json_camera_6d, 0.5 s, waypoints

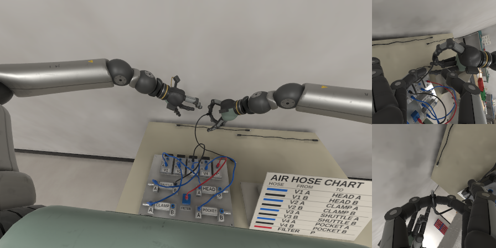R 117 -49 612, -60 10 80, 21 98 3, 6, tips 0 -14 129, 23 75 146, 0 10 131, -23 75 146. L 40 -74 555, 77 29 56, 61 -9 -79, 30, tips 0 24 145, 23 -102 129, 0 -23 146, -23 -102 129. Base. Head 6 49. Camera 1556, 0 -65 -76
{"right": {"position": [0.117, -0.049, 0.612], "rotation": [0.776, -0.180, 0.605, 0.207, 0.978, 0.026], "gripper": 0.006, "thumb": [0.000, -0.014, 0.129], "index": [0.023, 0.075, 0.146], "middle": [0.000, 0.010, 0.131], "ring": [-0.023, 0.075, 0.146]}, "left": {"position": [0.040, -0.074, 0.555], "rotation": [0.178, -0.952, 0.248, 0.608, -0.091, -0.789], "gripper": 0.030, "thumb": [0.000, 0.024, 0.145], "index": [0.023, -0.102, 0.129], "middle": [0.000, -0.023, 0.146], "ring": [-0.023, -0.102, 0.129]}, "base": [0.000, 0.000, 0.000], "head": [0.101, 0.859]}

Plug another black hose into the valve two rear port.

{"right": {"position": [0.118, -0.049, 0.612], "rotation": [0.775, -0.180, 0.605, 0.206, 0.978, 0.026], "gripper": 0.000, "thumb": [0.000, -0.007, 0.125], "index": [0.023, 0.076, 0.146], "middle": [0.000, -0.003, 0.123], "ring": [-0.023, 0.076, 0.146]}, "left": {"position": [0.079, -0.059, 0.582], "rotation": [0.177, -0.953, 0.247, 0.609, -0.091, -0.788], "gripper": 0.030, "thumb": [0.000, 0.025, 0.145], "index": [0.023, -0.103, 0.130], "middle": [0.000, -0.023, 0.146], "ring": [-0.023, -0.102, 0.129]}, "base": [0.000, 0.000, 0.000], "head": [0.102, 0.856]}
